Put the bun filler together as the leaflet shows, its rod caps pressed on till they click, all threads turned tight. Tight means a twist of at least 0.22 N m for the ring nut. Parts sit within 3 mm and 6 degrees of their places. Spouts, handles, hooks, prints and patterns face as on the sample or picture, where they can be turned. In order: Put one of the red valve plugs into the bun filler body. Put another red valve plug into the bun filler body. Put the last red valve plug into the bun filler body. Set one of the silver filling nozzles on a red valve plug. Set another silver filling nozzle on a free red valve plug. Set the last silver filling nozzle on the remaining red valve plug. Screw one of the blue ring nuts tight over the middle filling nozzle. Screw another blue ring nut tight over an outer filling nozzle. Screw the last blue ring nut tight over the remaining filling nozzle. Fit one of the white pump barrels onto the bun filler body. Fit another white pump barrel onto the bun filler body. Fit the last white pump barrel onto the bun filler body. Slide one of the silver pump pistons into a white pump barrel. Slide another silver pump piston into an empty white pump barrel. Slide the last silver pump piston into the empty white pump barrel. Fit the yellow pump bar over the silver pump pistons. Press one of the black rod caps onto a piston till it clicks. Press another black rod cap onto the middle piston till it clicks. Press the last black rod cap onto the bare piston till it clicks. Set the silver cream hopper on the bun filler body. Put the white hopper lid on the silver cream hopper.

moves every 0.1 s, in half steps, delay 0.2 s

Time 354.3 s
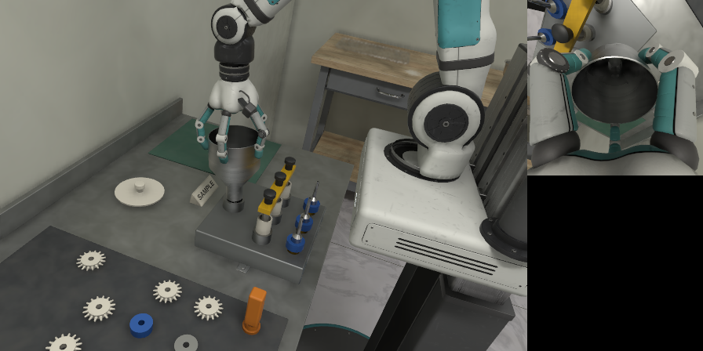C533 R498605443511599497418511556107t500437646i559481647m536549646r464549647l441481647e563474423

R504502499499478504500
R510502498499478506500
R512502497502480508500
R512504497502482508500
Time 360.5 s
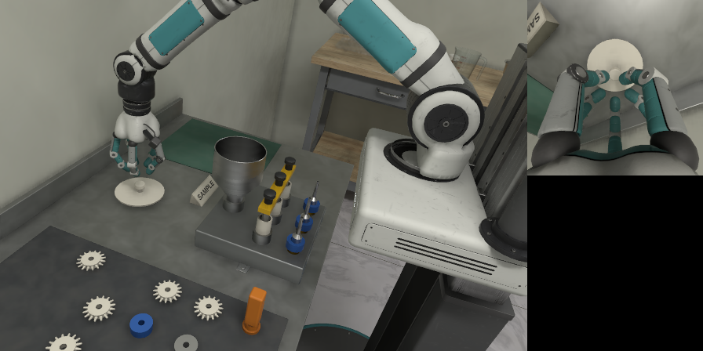C533 R442639459500600500405500531038t500472647i525492646m516521646r484521646l475492646e517510436

R502548500
R502540500
R502526502
R502512502
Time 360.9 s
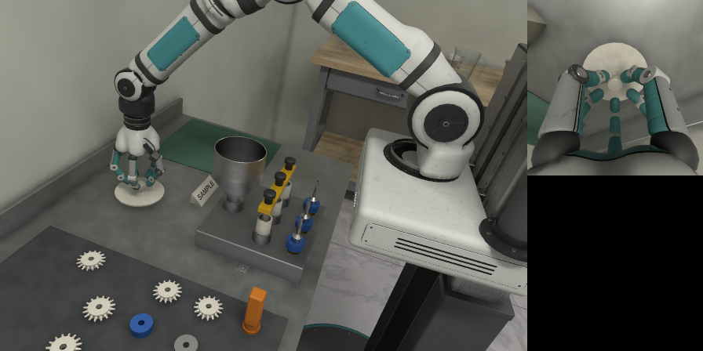C533 R441648459500600500405500531039t500472647i526491646m516522646r484522646l474492646e514516437

hold
hold
Rt500502500i499501500m499499500r501499500l501500500
Rt500505500i496502500m497497500r503496500l504501500
Rt500505500
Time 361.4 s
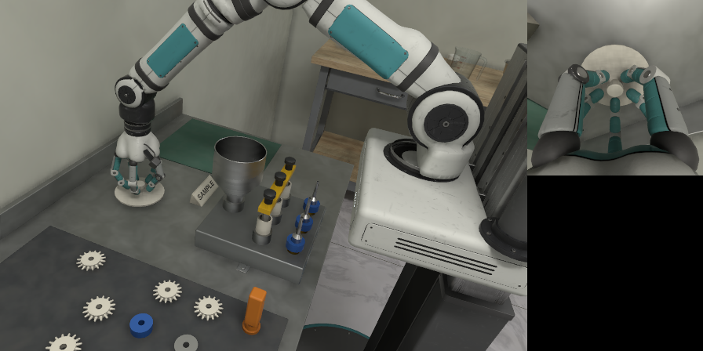C533 R442650459500600500405500531038t500473647i526492646m516522646r484522646l474491646e513517437

Rt500505500i495501500m497496500r503496500l504502500
Rt500505500i495501500m498496500r503496500l505502500
Rt500505500i495501500m498496500r503496500
Rt500505500i495502500m497496500r503496500l505501500
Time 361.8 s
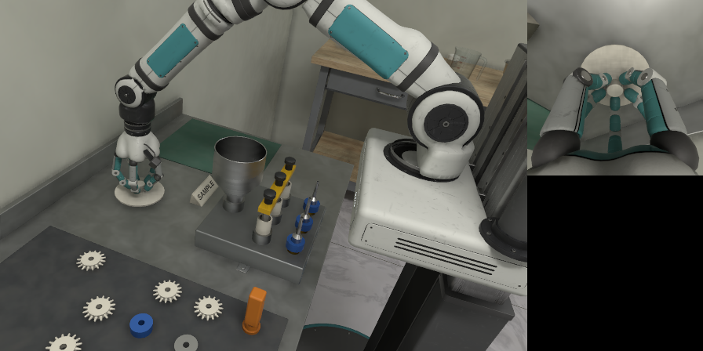C533 R442650459500600500405500531026t500480647i520493647m513517647r488517647l479493647e513517437

Rt500502500i495502500m497496500r502498500l505501500
Rt500500499i500500499m500500499r500500499l505502500
Rt500508496i491503495m495492495r506491495l508503495
Rt500520489i475508484m485479484r516478484l523508484
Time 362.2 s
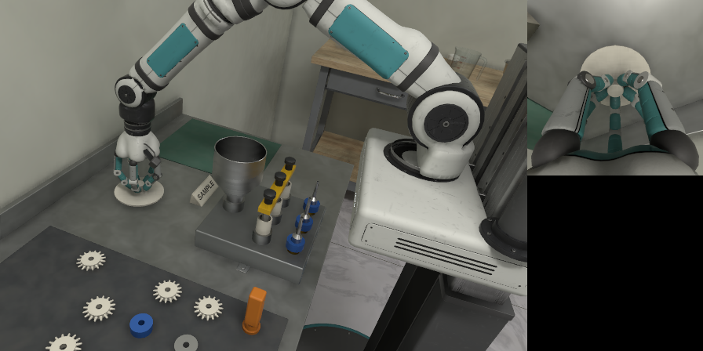C533 R441650459500600500405500531023t500481648i518494648m512516647r488516647l482494648e513517437

Rt500529481i463512470m477469471r523469470l535511470
Rt500530478i461512466m476467466r524467466l537512467
hold
Ri462512467
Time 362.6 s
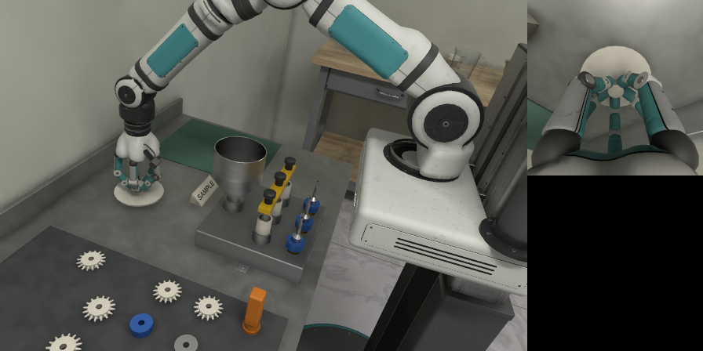C533 R442650459500600500405500531019t500484646i516495646m511515646r489514646l485495646e513517437

Rt500528479r525468466l536512468
hold
R502494502
R502478502
R502458500
R502432500
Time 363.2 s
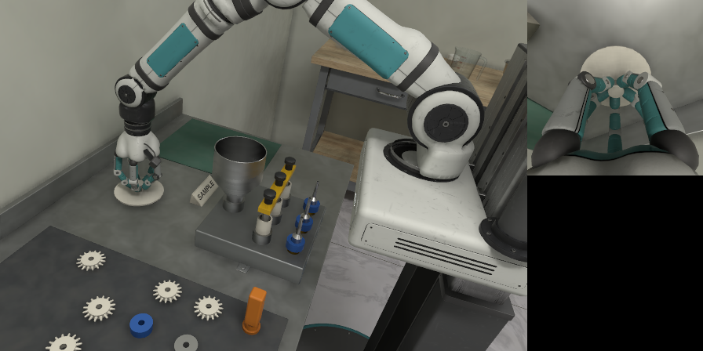C533 R442648459500600500405500531019t500484646i516495646m511515646r489514646l485495645e514516437

R504412501
R508398500
R514396497
R521396495t500528480l535513469
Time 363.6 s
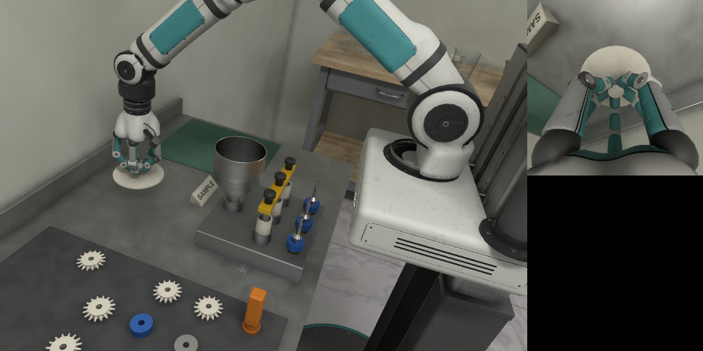C533 R442631458500600500405500531019t500484646i516495646m511515646r489514646l485495645e520506435

R533398493
R545404490
R556412486
R568424483m476467466r526469466
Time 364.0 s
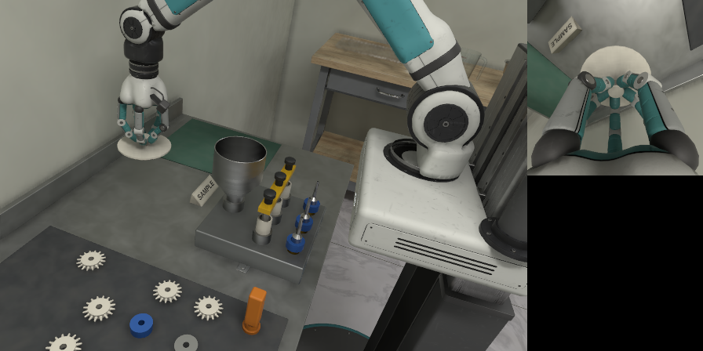C533 R450607456499600500405499531019t500485646i516495646m511515646r489514646l484495646e532492432

R580434480500502498500
R589448476
R595460475
R599470474
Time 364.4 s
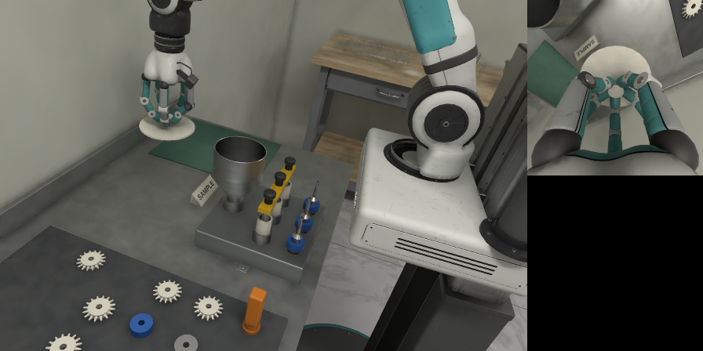C533 R467595451500600500405500532019t500485646i516495646m511515646r489514646l485496645e549480427

R601476474
R601478474
R599478474
R587480479
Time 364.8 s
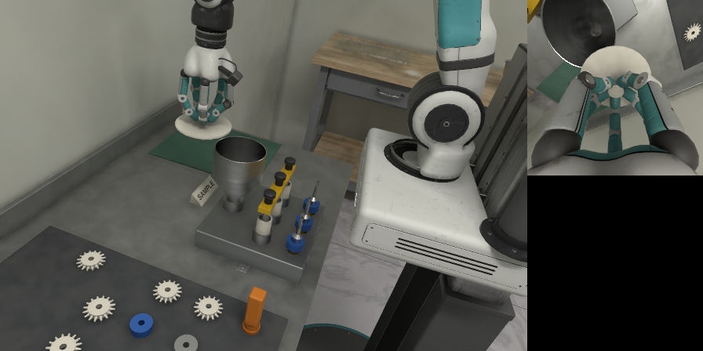C533 R489589445500600500405500532019t500485646i516495646m511515646r490514646l485496645e568472421

R572486482
R544502488
R521514495
R506512501
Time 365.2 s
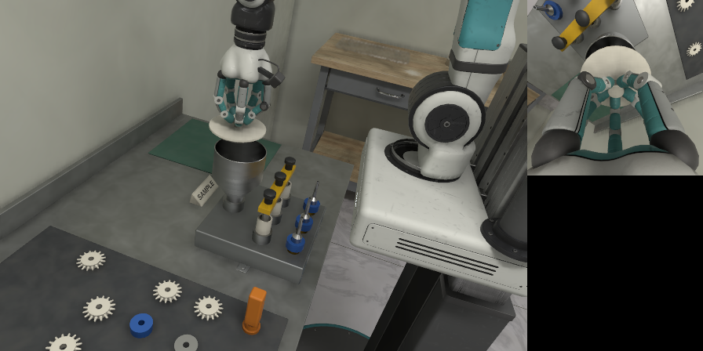C533 R501588442500600500405500532019t500485646i516495646m511515646r490514646l485496645e583470416

hold
hold
hold
R502502502
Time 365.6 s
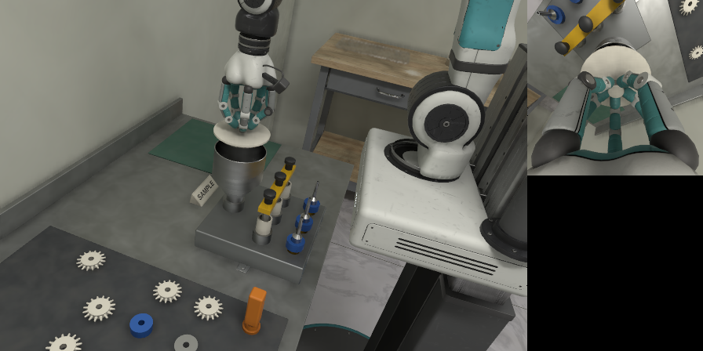C533 R502590442500600500405500532019t500485646i516495646m511515646r490514646l485496645e582470416

R504506501
R506508501
R504508501
R502508502
R502508502t501527481m475468466r527469466
